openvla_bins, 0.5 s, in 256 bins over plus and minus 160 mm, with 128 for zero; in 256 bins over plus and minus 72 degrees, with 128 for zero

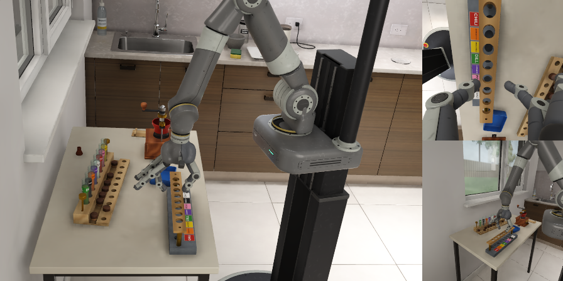R -122 151 1726, -13 88 45, -99 -7 -15, 49, tips 0 -38 176, 30 122 159, 0 35 178, -30 121 160. Base. Camera 1059, 9 -89 -45

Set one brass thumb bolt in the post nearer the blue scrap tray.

74 70 174 128 129 128 66 128 131 128 128 128 128 128 123 128 128 129 127 128 128 128
